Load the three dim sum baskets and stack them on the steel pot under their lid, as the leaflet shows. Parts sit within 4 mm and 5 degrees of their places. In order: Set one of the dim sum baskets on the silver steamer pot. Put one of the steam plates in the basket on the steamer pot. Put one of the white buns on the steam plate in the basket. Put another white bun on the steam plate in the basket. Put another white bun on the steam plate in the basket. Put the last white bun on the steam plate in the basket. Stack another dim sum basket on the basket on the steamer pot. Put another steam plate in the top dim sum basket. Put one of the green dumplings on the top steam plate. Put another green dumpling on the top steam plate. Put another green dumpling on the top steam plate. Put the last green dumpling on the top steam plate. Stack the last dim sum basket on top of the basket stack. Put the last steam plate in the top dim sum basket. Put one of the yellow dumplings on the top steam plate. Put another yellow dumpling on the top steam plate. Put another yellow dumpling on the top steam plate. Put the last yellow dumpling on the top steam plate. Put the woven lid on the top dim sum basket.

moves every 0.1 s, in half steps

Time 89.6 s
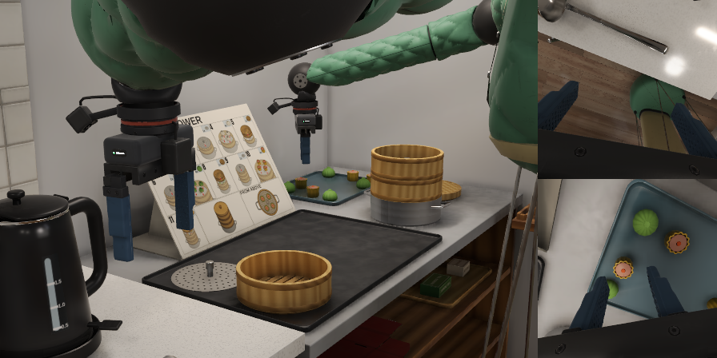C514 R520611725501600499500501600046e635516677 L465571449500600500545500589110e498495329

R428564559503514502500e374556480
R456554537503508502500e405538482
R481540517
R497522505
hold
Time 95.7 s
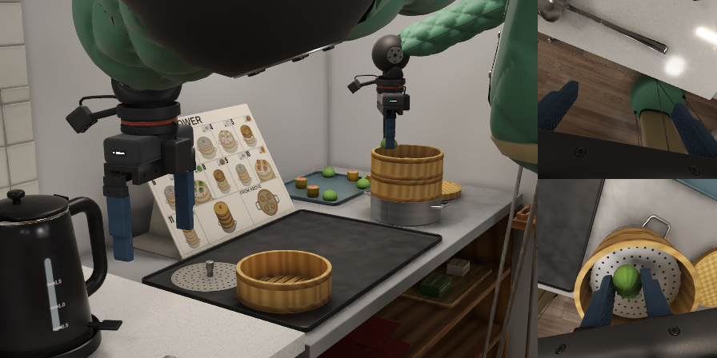C514 R570590673500600500503500600031e686483671 L465571449500600500546500589110e498495329

R502512497
R502520497
R501532498
R501540498
R501538498
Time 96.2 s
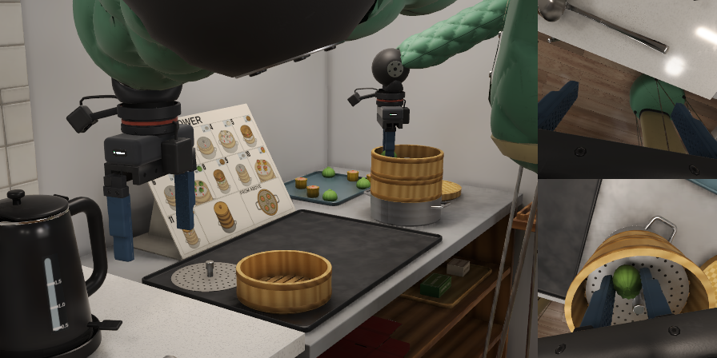C514 R570599673500600500503500600031e683486672 L465571449500600500546500589110e498495329

R501528498
R502520497
R502514497
hold
R501498498500498500516
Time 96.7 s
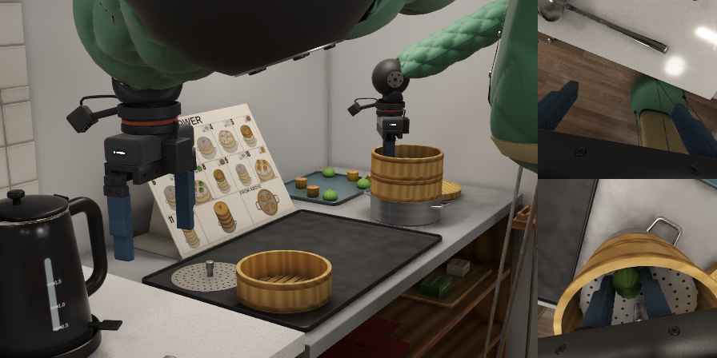C514 R570603673500600500502500600031e682489672 L465571449500600500546500589110e498495329

hold
R501496498500500500500
hold
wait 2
R502474497
R503446499
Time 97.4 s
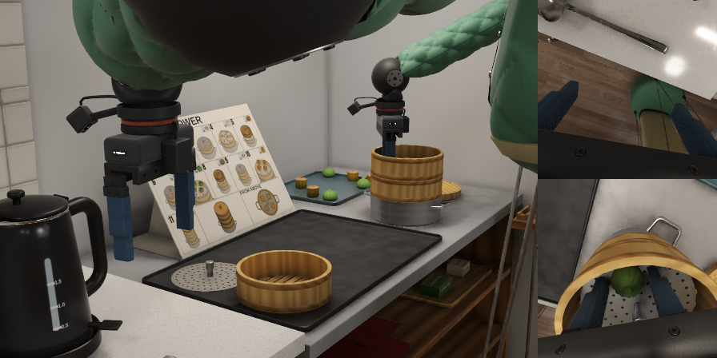C514 R570601673500600500502500600047e682488672 L465571449500600500546500589110e498495329

R501414507500502500500
R499398522500506500500
R496424562500516500500
R493470599500524500500
R489506618500526500500
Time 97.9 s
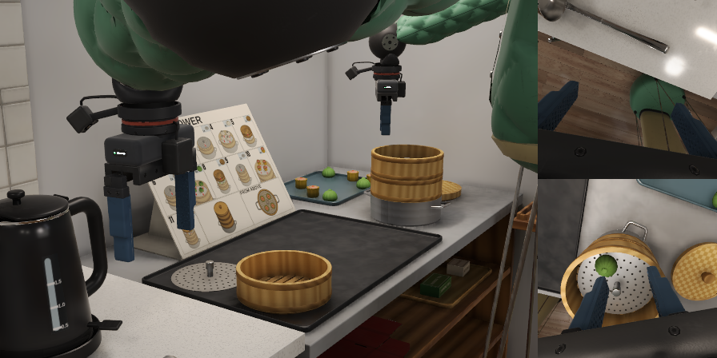C514 R569583686500600500513500599047e686482671 L466571449500600500545500589110e498495329

R491528623500528500500
R490536625500528500500
R492534621502528501500e449540517
R494534618503528499500e442540518
R491536614503526499500
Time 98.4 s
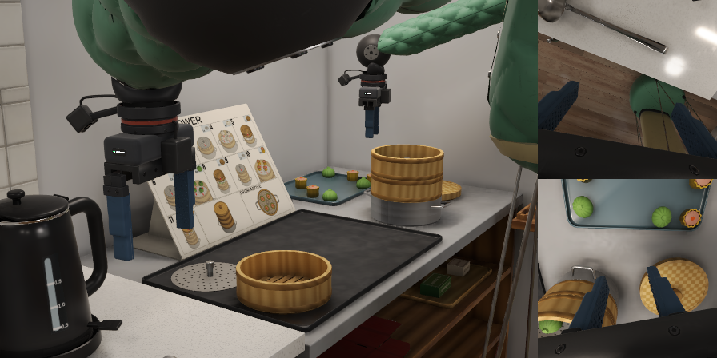C514 R566592721500600499539501592047e675491674 L465571450500600500546500589110e498495329

R492560601503524499500
R495584584502520501500
R496600548502512501500
R501602519
R501580503
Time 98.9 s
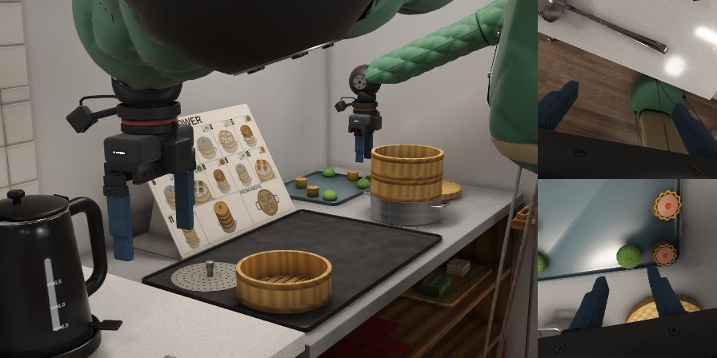C514 R564616739500600499552501586047e660506677 L465571449500600500546500589110e498495329

R502552497
R503522495
hold
R501496498
hold
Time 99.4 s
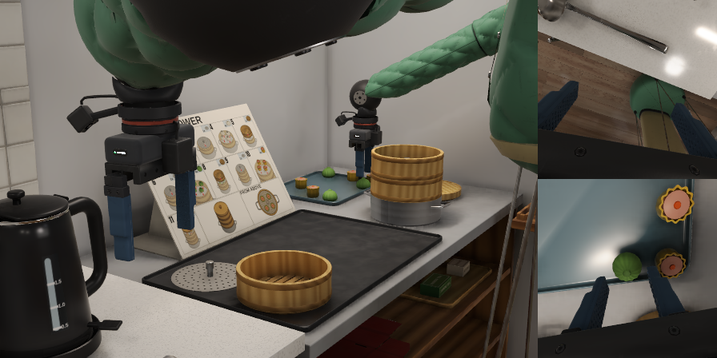C514 R564623739500600500552500586047e658509676 L466571449500600500546500589110e498495328

hold
hold
R501508498
R502520497
R500528496
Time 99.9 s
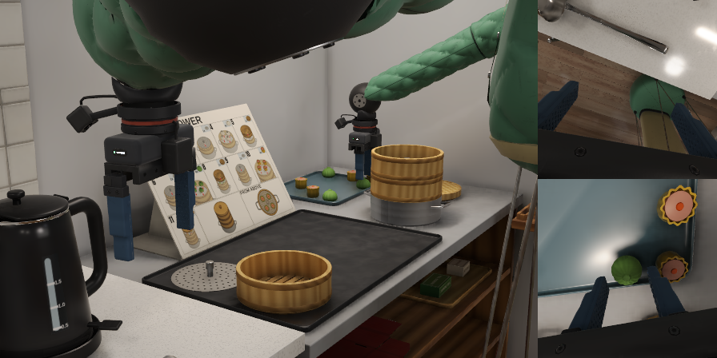C514 R564626739500600500552500586047e657511676 L465571449500600500545500589110e498495329

R499528497
R499522497
R502514497
R502504497
hold
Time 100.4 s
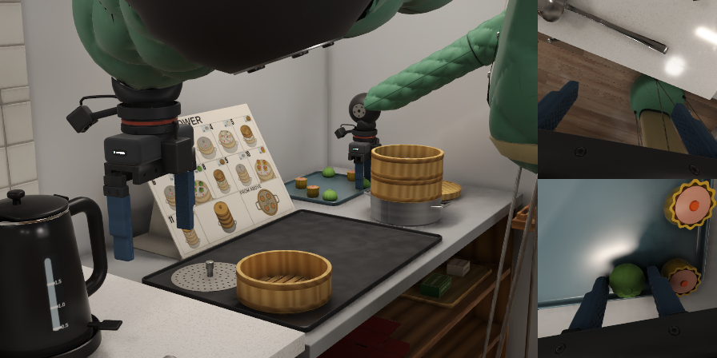C514 R564632739500600500552500586047e655514676 L465571449500600500546500589110e498495329

R501496498501500498497
R499496497501500498496
hold
R502496497500500500497
hold
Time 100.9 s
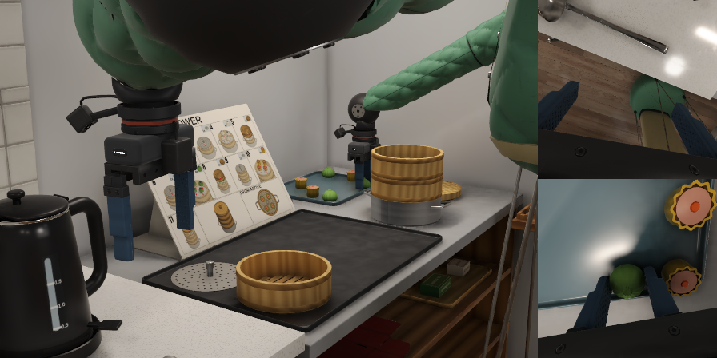C514 R564632739501600500552500586040e654514676 L465571449500600500546500589110e498495329

R501496498500500500497
hold
hold
R502494497502500501497
hold
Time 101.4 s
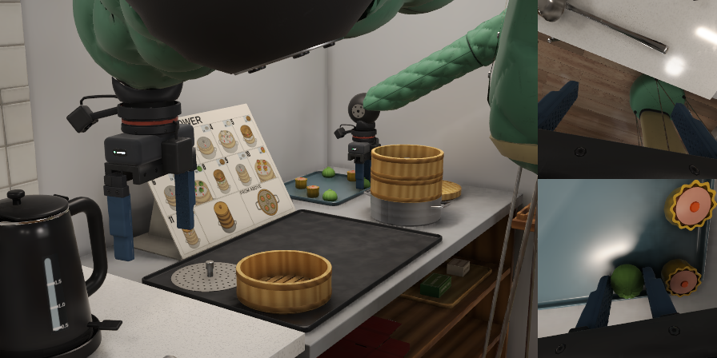C514 R564632739500600500552499586036e655514676 L465571449500600500546500589110e498495329

R501496498
R499496497500500500497
hold
hold
R502474497500500500497
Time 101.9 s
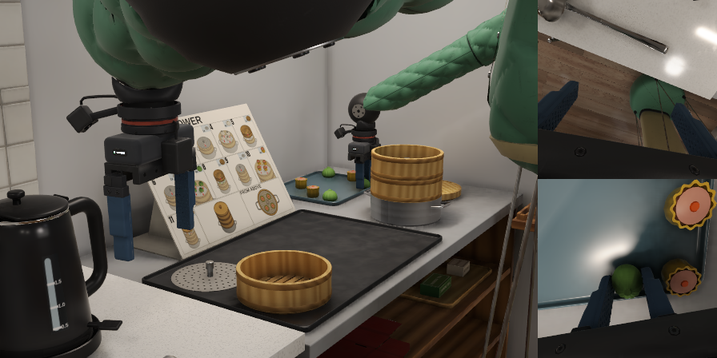C514 R564632739500600500552499586033e655514676 L465571449500600500546500589110e498495329

R504448493
R509416484500498500500
R513394473500496500500e540446502
R520388456500492500500e548438499
R527394439500488500500
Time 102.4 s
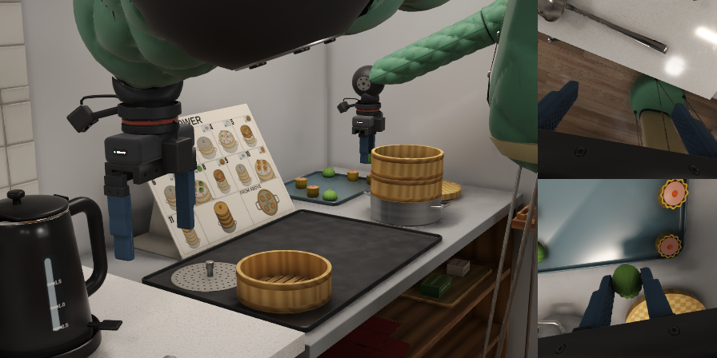C514 R567610734500600501549499587032e666501676 L466570449500600500546500589110e498494328

R533402424500486500500
R537414413497484501500
R540430403497482501500
R542440400498482499500
R545446395498480499500
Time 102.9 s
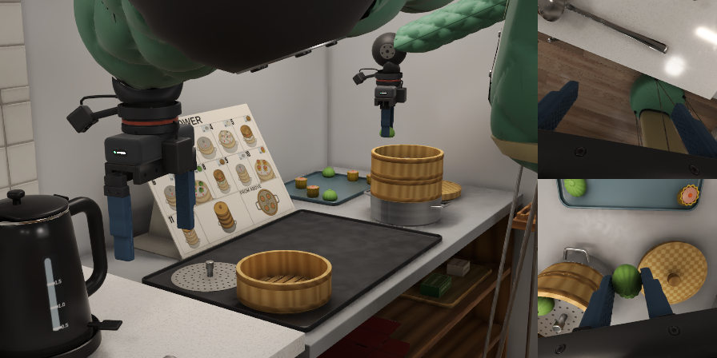C514 R577589710500600501535499594032e686483671 L465571449500600500545500589110e498495329

R546452388498478499500
R548460385498478499500
R549472388497480501500e545462472
R544500396499482502500
R537526413500484500500
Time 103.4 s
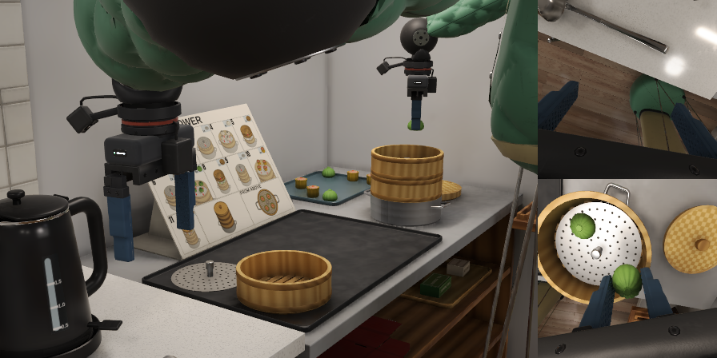C514 R589581682500600501517499599032e700469663 L466571449500600500545500589110e498495329

R523538446498490499500
R510538478498496499500
R502522492
hold
hold
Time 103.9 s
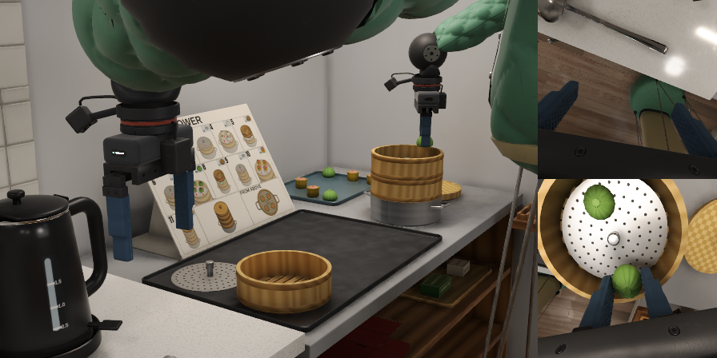C514 R592589675500600500512500599032e700469663 L465571450500600500546500589110e498496329

R504496497
hold
hold
R499500497499498502500
R499504497
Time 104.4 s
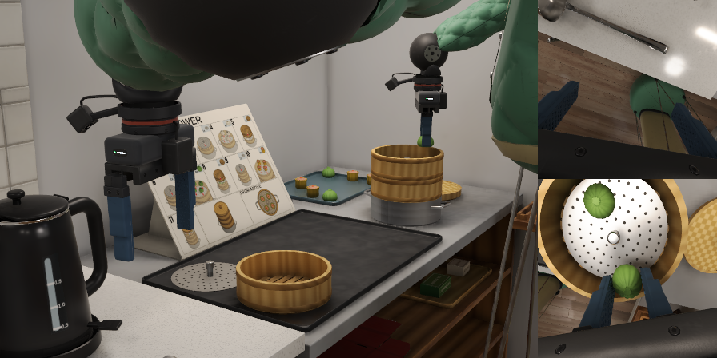C514 R592589674500600500511500599032e700469663 L465571449500600500546500589110e498495329

R501512498
R503522499
R504532497
R502540497
R500538496
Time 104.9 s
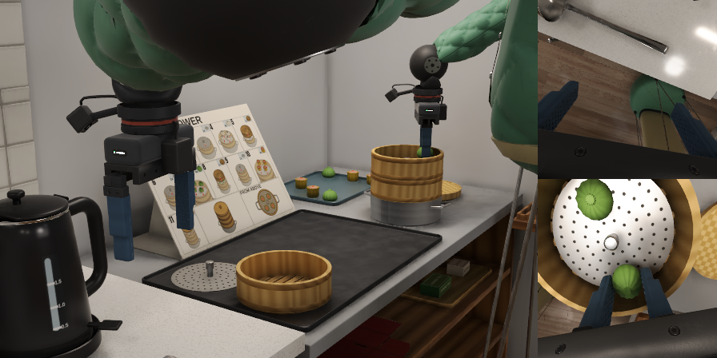C514 R592596675500600500511500599032e697472665 L465571449500600500546500589110e498495329

R501530498
R501520498
R499512497
R502504497
R502500497503500499514
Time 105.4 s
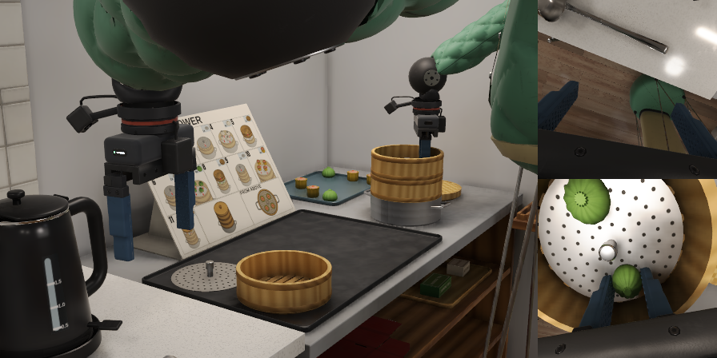C514 R592603675500600500511500599032e695475666 L465571449500600500546500589110e498495329

hold
R502496497500500500500
R501496498
hold
hold
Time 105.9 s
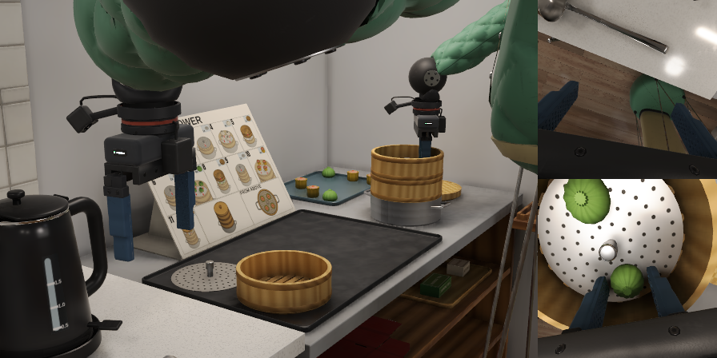C514 R592603675500600500511500599046e695475666 L465571449500600500546500589110e498495329

hold
R502472497
R501444498
R494412503500498500500
R478396511500496500500
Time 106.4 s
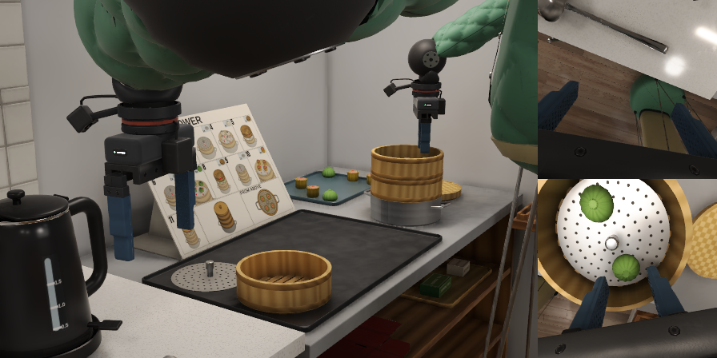C514 R591589676500600500510500599046e698470664 L465570449500600500546500589110e498495329

R445420533500492500500
R413464554500488500500
R395502565500486500500
R395522570500486500500
R395528570500486500500
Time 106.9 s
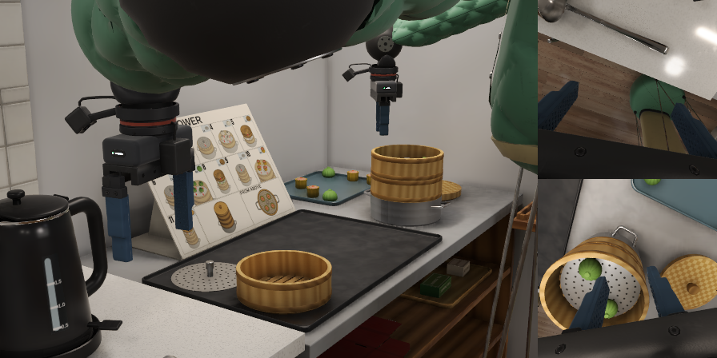C514 R566585692500600499498501600046e685484671 L465571450500600500546500589110e498496329

R397526566502486501500e399578533
R398530565502484501500e392572529
R404538561502486501500e389574523
R421570548502488501500e398574514
R445598533502492501500
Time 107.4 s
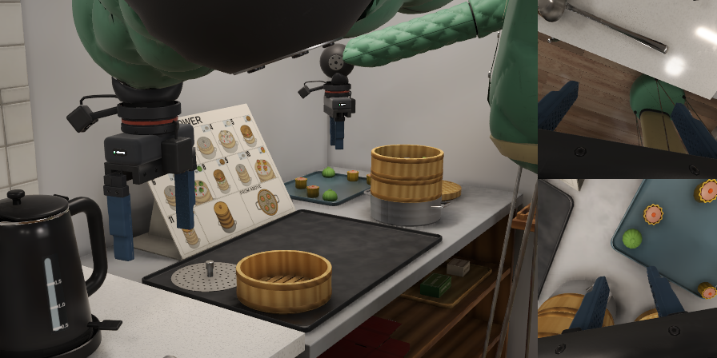C514 R541599708500600499486501599046e659502677 L465571449500600500546500589110e498495329

R472614517
R494610506
R504584500
R504554497
R504524497
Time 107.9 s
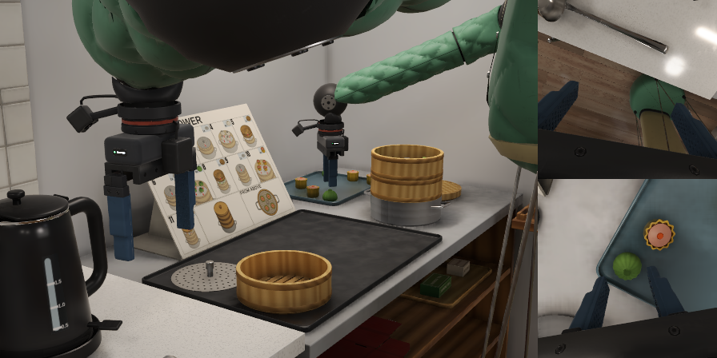C514 R538622709500600499485501599046e650514677 L466570449500600500545500589110e498495328

hold
hold
hold
R501508498
R501520498
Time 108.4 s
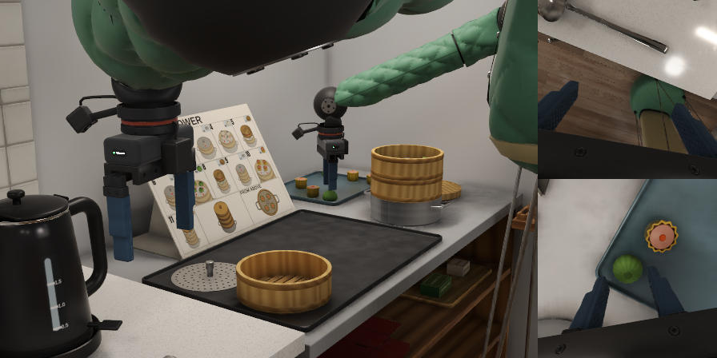C514 R538624709500600500485500599046e649515676 L465571449500600500545500589110e498495329

R501526498501500498500
R503526499
R503522499
R502514497502500501500
hold
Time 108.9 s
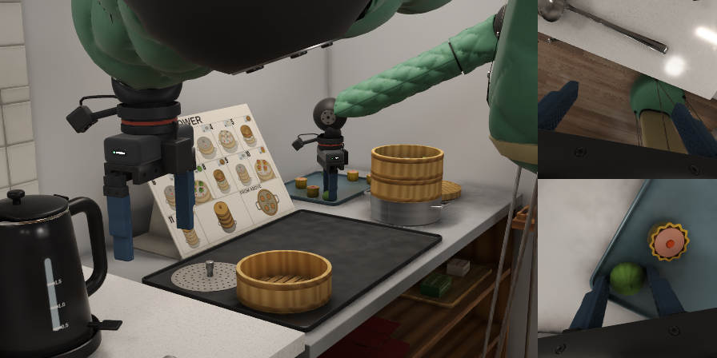C514 R538631709500600500485500599046e647519676 L465571449500600500546500589110e498495329

R501498498
hold
R501496498500500500497
R501496498500500500496
hold
R501496498500500500497
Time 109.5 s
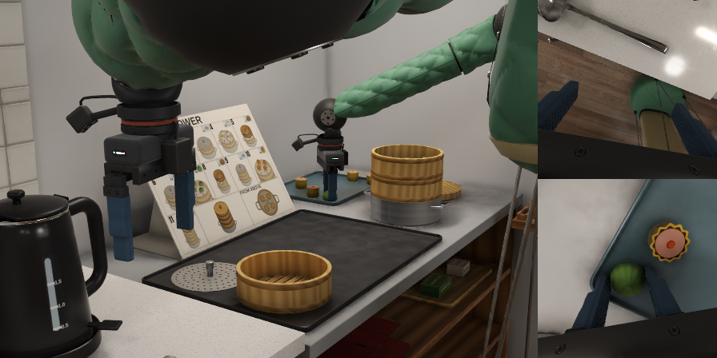C514 R538631709500600500485500599039e647519676 L465571449500600500546500589110e498495329

hold
R501496498500500500497
hold
hold
R501496498500500500497
hold
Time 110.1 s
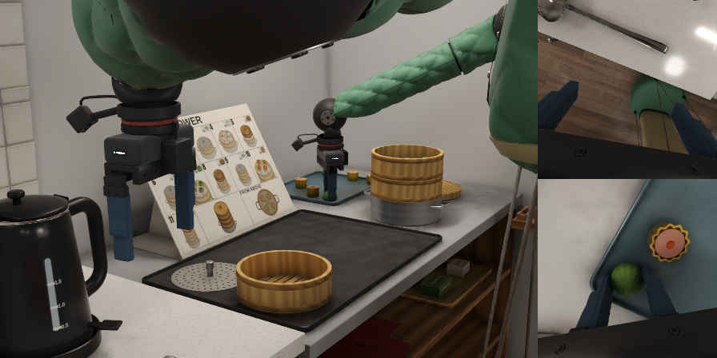C514 R538631709500600500485500599036e647519676 L465571449500600500546500589110e498495329

hold
R503496499502500501497
hold
hold
R502476497
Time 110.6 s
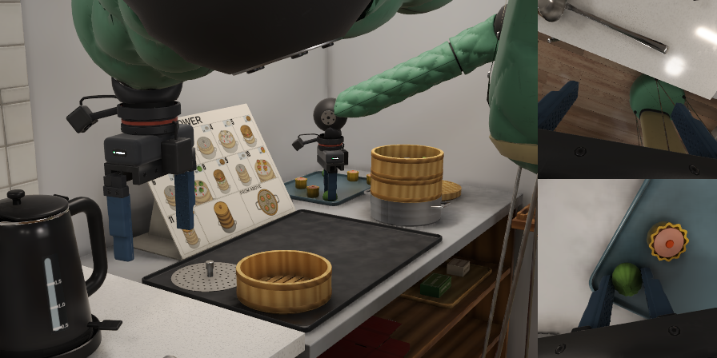C514 R538631710500600501485499599033e647519676 L465571449500600500546500589110e498495329

R502450497500500500497
R503418495500498500496
R507394492500494500508e517454510
R517380482500486500508
R528380470498478499500
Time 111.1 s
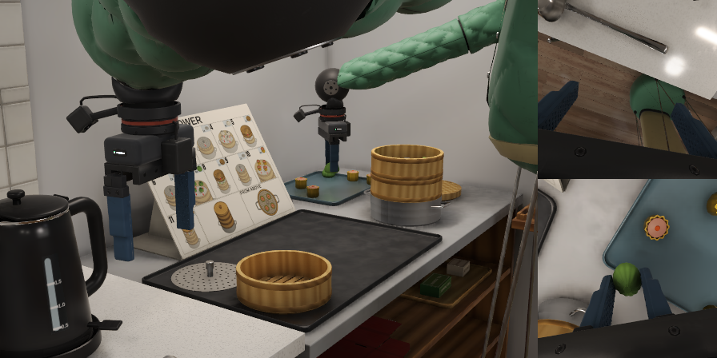C514 R540608708500600501480499598031e655507677 L465571449500600500546500589110e498495328

R540396456498468499500
R552406444500456500500
R564426430498444499500
R574444420498438499500
R577462415498434499500
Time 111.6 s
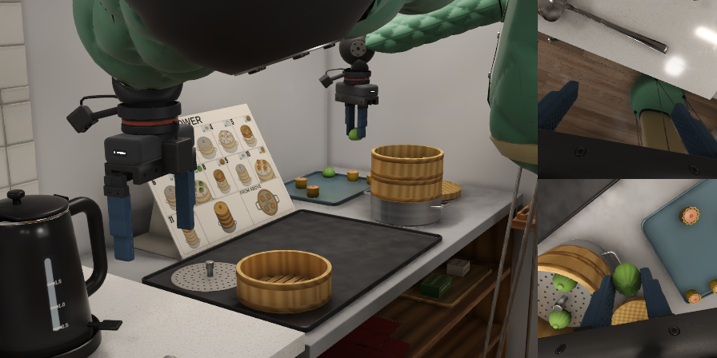C514 R555586692500600501440499580031e675492675 L465571449500600500546500589110e498495329

R577476415498434499500
R577488415498434499500
R577494415498434499500
R575504418498436499500
R567514429500444500500
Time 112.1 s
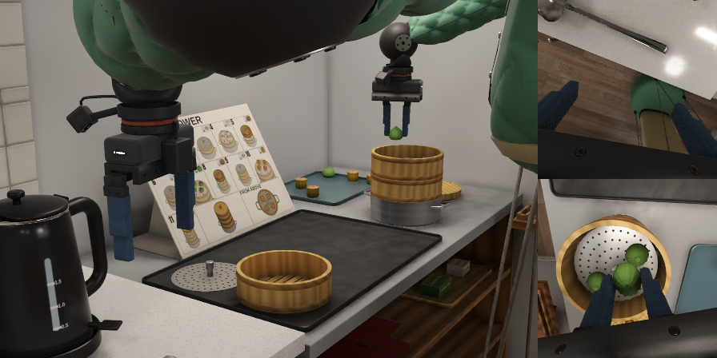C514 R576583669500600501404500529031e692477668 L465571449500600500546500589110e498495329

R545524452500462500500
R524526474498480499500
R508516490498494499500
R502504497
hold
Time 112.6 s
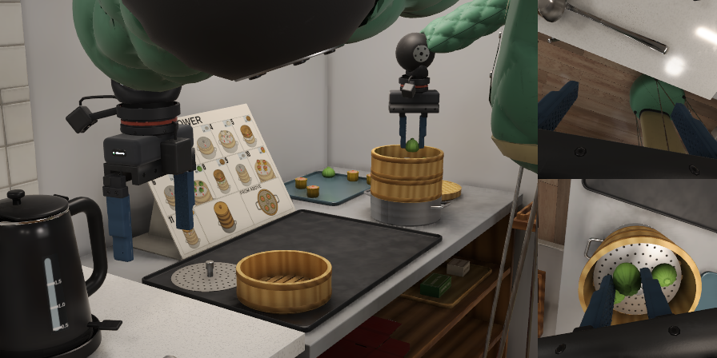C514 R582588663500600500401500511031e694475667 L465571449500600500546500589110e498495329

hold
R504500497
R504504497
R504512497501500503500
R501522498
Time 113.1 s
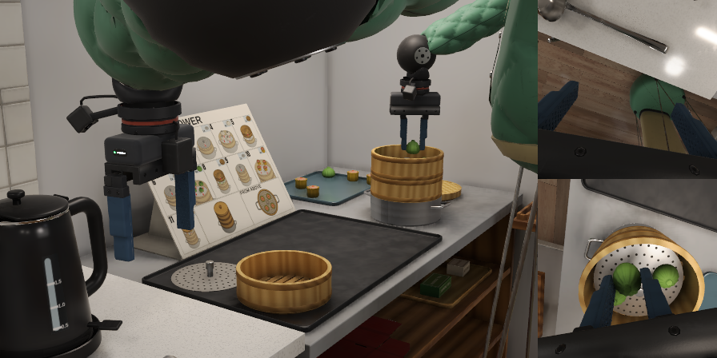C514 R582590663499600501401499511031e694475667 L465571449500600500546500589110e498495329

R501532498500500500500
R501538498
R501538498
R501530498
R503520499
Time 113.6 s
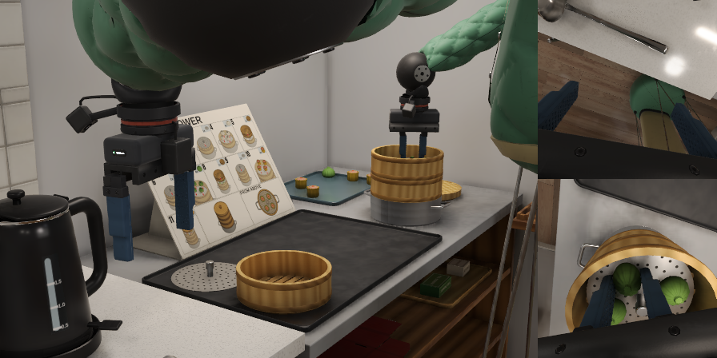C514 R582600663499600500401499511031e690479668 L465571449500600500546500589110e498495329

R504514497
hold
R499498497500500500515
hold
hold
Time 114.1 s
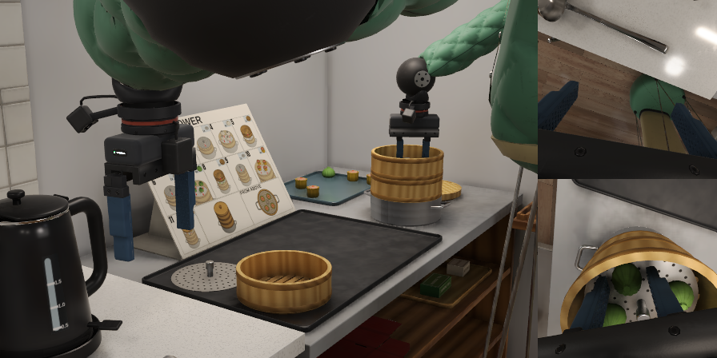C514 R582602663499600500401499511046e690480669 L465571449500600500546500589110e498495329

hold
hold
hold
R504474497
R503446499
R500412500
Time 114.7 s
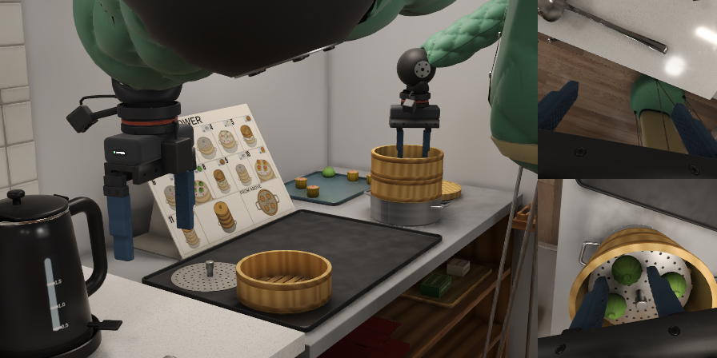C514 R582595663499600500401499511046e692478668 L465571449500600500546500589110e498495329

R497390505502502501500e529472484
R488404539504506500500
R473434577507510499500
R462488600508514498500
R457526614509516496500
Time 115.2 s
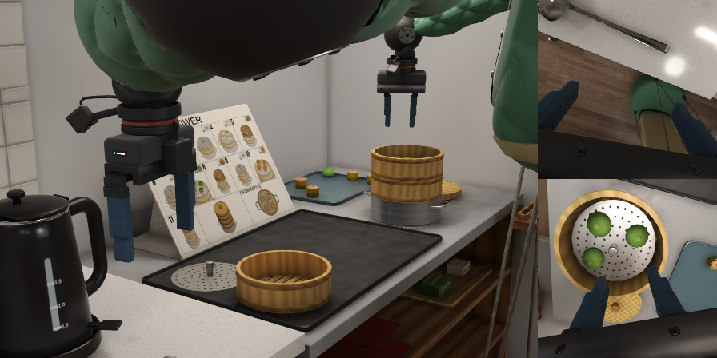C514 R576579681501600506402499520046e693475667 L465571449500600500545500589110e498495329

R460544617511516497500
R462546614511514497500
R464544615513516498500
R464540610513516498500
R463542612513516498500
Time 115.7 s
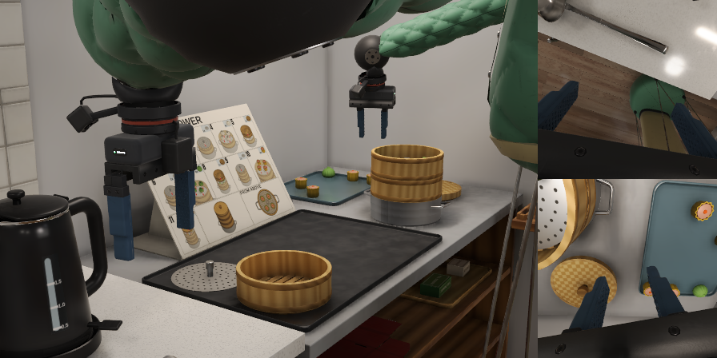C514 R564592713505599514406500534046e678490674 L465570449500600500546500589110e498495329

R460542613511516497500
R459544615512514495500
R461546616512514495500e402562516
R461544616512516495500
R461540611512516495500
